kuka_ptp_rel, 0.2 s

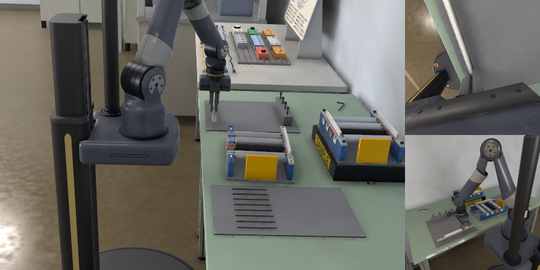R joints -46 31 111 0 38 -43, 300 251 44, 0 0 -100, 100 0 0, 5. Torso joints 523. Base. Camera 184 -1636 756, 4 92 -40, 100 -3 4

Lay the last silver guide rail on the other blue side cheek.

PTP_REL {A1 2.03, A2 -6.44, A3 0.52, A4 0.02, A5 5.93, A6 -2.05}
GRIP(0.2)
